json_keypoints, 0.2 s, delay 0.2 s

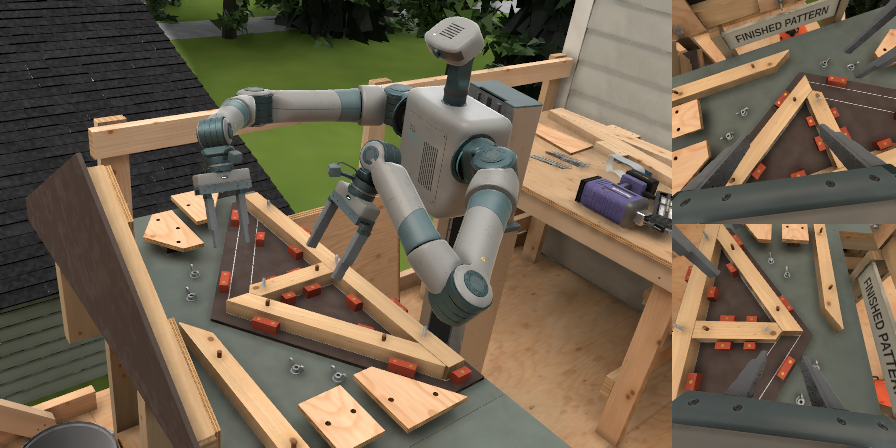R 683 65 133, -3 46 -89, 100 6 0, 62. L 526 259 173, 42 0 -91, -1 -100 0, 128. Base. Camera 1111 1379 977, -41 -77 -49, -90 42 9
{"right": {"points": [686.2, 9.4, 238.8, 642.3, 62.7, 132.5, 723.8, 67.4, 132.6]}, "left": {"points": [475.7, 258.6, 281.4, 525.9, 184.5, 172.5, 526.7, 332.5, 172.7]}, "base": [0.0, 0.0, 0.000]}

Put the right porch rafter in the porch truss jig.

{"right": {"points": [686.6, 9.9, 238.6, 642.7, 63.0, 132.2, 724.2, 67.8, 132.3]}, "left": {"points": [475.7, 258.7, 281.2, 526.0, 184.5, 172.4, 526.8, 332.5, 172.5]}, "base": [-0.3, 5.6, -0.020]}
